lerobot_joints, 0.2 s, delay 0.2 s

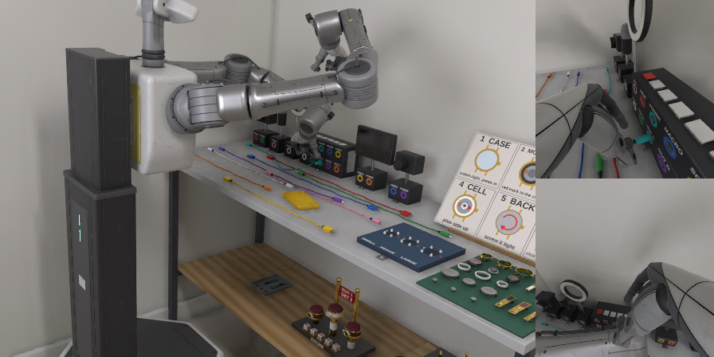R joints 88 63 -51 96 -95 68 -107, 643 -79 390, 4 58 -81, 100 -7 0, 14, tips 16 30 122, 18 72 123, 7 47 80, -11 44 71. L joints 94 15 -92 64 -117 100 -10, 703 1 62, 52 1 -86, 3 -100 1, 9, tips 16 -30 123, 19 -62 124, 7 -48 69, -11 -46 61. Torso joints 637. Base. Camera -730 -1476 655, 61 73 -32, 78 -62 6
{"right_j1.pos": 87.8, "right_j2.pos": 62.9, "right_j3.pos": -50.8, "right_j4.pos": 96.2, "right_j5.pos": -94.6, "right_j6.pos": 67.6, "right_j7.pos": -106.9, "right_grip.pos": 13, "right_thumb_x.pos": 16.3, "right_thumb_y.pos": 29.6, "right_thumb_z.pos": 121.7, "right_index_x.pos": 17.9, "right_index_y.pos": 72.3, "right_index_z.pos": 123.3, "right_middle_x.pos": 6.7, "right_middle_y.pos": 47.1, "right_middle_z.pos": 80.1, "right_ring_x.pos": -10.8, "right_ring_y.pos": 43.7, "right_ring_z.pos": 71.2, "left_j1.pos": 93.9, "left_j2.pos": 14.9, "left_j3.pos": -92.1, "left_j4.pos": 64.3, "left_j5.pos": -117.2, "left_j6.pos": 100.4, "left_j7.pos": -10.2, "left_grip.pos": 9, "left_thumb_x.pos": 16.2, "left_thumb_y.pos": -29.9, "left_thumb_z.pos": 122.7, "left_index_x.pos": 19.0, "left_index_y.pos": -62.3, "left_index_z.pos": 124.2, "left_middle_x.pos": 7.0, "left_middle_y.pos": -48.3, "left_middle_z.pos": 69.2, "left_ring_x.pos": -11.4, "left_ring_y.pos": -46.5, "left_ring_z.pos": 60.6, "t1.pos": 637.0, "forward.pos": 0.0, "left.pos": 0.0, "turn_left.pos": 0.0}

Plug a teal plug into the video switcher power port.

{"right_j1.pos": 88.0, "right_j2.pos": 62.9, "right_j3.pos": -50.8, "right_j4.pos": 96.0, "right_j5.pos": -94.4, "right_j6.pos": 67.8, "right_j7.pos": -107.0, "right_grip.pos": 13, "right_thumb_x.pos": 16.7, "right_thumb_y.pos": 29.4, "right_thumb_z.pos": 121.8, "right_index_x.pos": 17.9, "right_index_y.pos": 72.5, "right_index_z.pos": 123.4, "right_middle_x.pos": 6.7, "right_middle_y.pos": 46.6, "right_middle_z.pos": 80.4, "right_ring_x.pos": -10.8, "right_ring_y.pos": 43.9, "right_ring_z.pos": 71.1, "left_j1.pos": 103.8, "left_j2.pos": 19.9, "left_j3.pos": -98.2, "left_j4.pos": 82.6, "left_j5.pos": -104.0, "left_j6.pos": 101.9, "left_j7.pos": 2.6, "left_grip.pos": 19, "left_thumb_x.pos": 15.4, "left_thumb_y.pos": -25.1, "left_thumb_z.pos": 122.0, "left_index_x.pos": 17.6, "left_index_y.pos": -73.6, "left_index_z.pos": 123.3, "left_middle_x.pos": 7.0, "left_middle_y.pos": -47.8, "left_middle_z.pos": 79.5, "left_ring_x.pos": -10.8, "left_ring_y.pos": -43.6, "left_ring_z.pos": 71.1, "t1.pos": 635.4, "forward.pos": 0.1, "left.pos": 0.0, "turn_left.pos": 0.0}
